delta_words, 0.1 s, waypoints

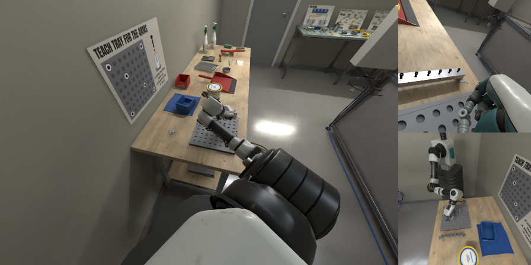R 145 570 588, 0 98 21, 88 -10 47, 2, tips 18 35 106, 18 59 108, 7 44 67, -10 42 59, -22 40 54. Base. Head -43 50. Camera 1542, 0 77 64, 100 0 0

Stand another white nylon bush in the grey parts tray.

R right 47 down 14 away 13 tipaway 7 cw 7 tipleft 6 close 2t500502499i500498499m500500500r500500499l501500499 B500500500 E504497
